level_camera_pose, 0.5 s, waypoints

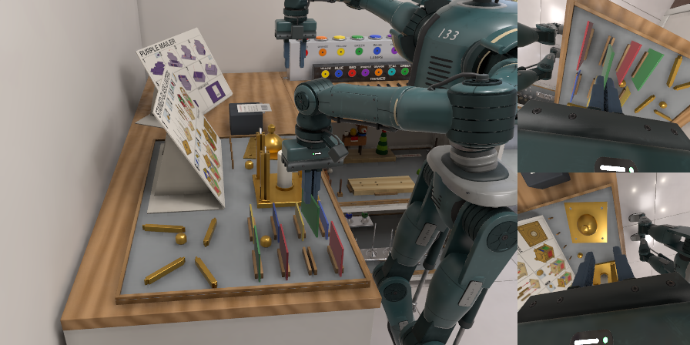R 100 380 1411, 0 100 0, 100 0 9, 32. L 100 501 857, 0 100 0, -98 0 -22, 3. Base. Camera 665, 0 46 89, 100 1 0
R525595603500600500600500509032 L525625464500600500402500478003 B500500500

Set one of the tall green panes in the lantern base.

L520610495500600500447500415000
